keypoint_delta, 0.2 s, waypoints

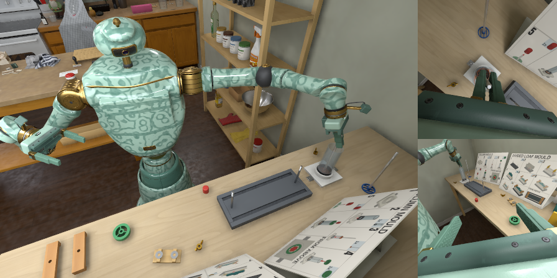R -483 510 513, 94 27 -22, -20 -11 -97, 110. L 469 581 586, 33 91 -26, -61 0 -79, 8. Base. Camera 770, -2 68 73, 100 3 0

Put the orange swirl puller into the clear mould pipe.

R501500500 L502504500482501478515501522 B500500500
